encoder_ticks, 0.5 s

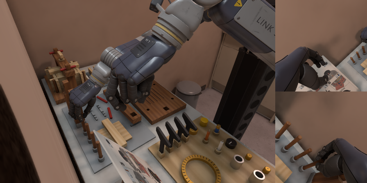R joints 1 67 -59 45 31 -48 13, 732 5 105, 26 -9 -96, 87 46 19, 3, tips 15 37 124, 23 55 126, 6 55 125, -10 40 62, -21 40 56. L joints 40 89 -58 80 59 -89 33, 616 231 319, 4 0 -100, -100 -2 -4, 28, tips 15 -26 124, 23 -67 125, 6 -69 125, -10 -40 65, -21 -39 59. Torso joints 585. Base. Camera 706 498 549, -29 -75 -59, -93 36 0
2061,2808,1377,2561,2402,1504,2200,3,15,37,124,23,55,126,6,55,125,-10,40,62,-21,40,56,2500,3058,1382,2959,2717,1040,2423,28,15,-26,124,23,-67,125,6,-69,125,-10,-40,65,-21,-39,59,585,0,0,2048

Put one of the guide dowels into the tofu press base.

2205,2768,1365,2808,2464,1405,2114,0,17,49,120,22,48,123,6,49,122,-10,41,57,-21,40,53,2345,2991,1292,2826,2592,1175,2496,30,15,-25,125,24,-69,125,6,-68,125,-10,-40,66,-21,-39,59,586,0,0,2048
